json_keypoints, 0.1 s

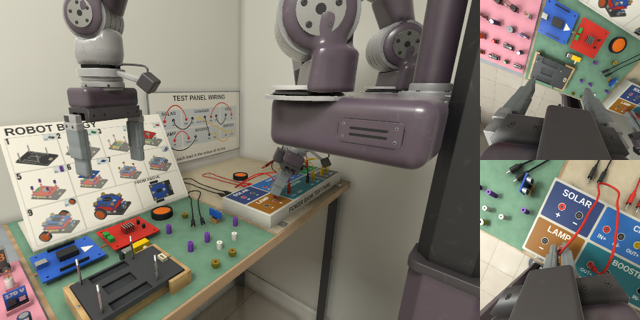R 261 -9 75, 28 26 -92, 66 -75 0, 11. L 309 402 232, 1 0 -100, 30 -95 0, 94. Base. Camera -158 550 358, 68 -68 -27, -70 -71 1
{"right": {"points": [227.2, -39.3, 186.2, 251.0, 2.9, 75.3, 271.2, -20.0, 75.2]}, "left": {"points": [308.3, 401.3, 352.4, 326.2, 347.1, 232.5, 291.9, 455.9, 232.4]}, "base": [0.0, 0.0, 0.000]}

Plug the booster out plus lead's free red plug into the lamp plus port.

{"right": {"points": [227.1, -39.5, 185.6, 253.6, -0.5, 74.7, 267.9, -16.6, 74.5]}, "left": {"points": [308.1, 401.2, 353.0, 325.9, 347.1, 233.0, 291.7, 455.8, 233.0]}}
